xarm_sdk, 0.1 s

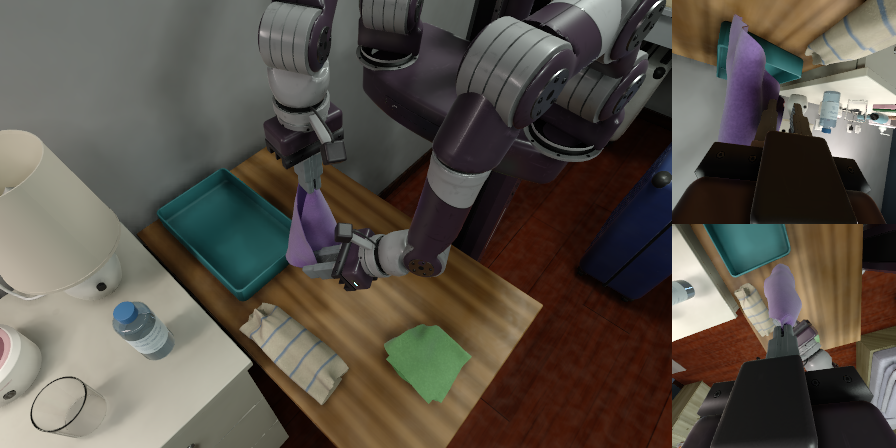R 432 -45 341, -1 -1 -100, -99 17 1, 2. L 460 -22 157, 36 -74 -57, 90 44 0, 22. Base. Camera 706 275 790, -43 -42 -80, -68 73 -2
right.set_servo_cartesian([431.9, -45.2, 341.0, 179.7, -0.6, -99.6])
right.set_gripper_position(19)
left.set_servo_cartesian([460.0, -21.9, 156.9, 180.0, 55.5, 115.8])
left.set_gripper_position(195)
base.move(0.0, 0.0, 0.0)

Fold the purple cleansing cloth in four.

right.set_servo_cartesian([431.6, -44.9, 341.2, 179.7, -0.6, -99.7])
right.set_gripper_position(16)
left.set_servo_cartesian([461.5, -26.3, 156.9, 179.9, 55.5, 115.7])
base.move(0.2, 0.0, 0.0)
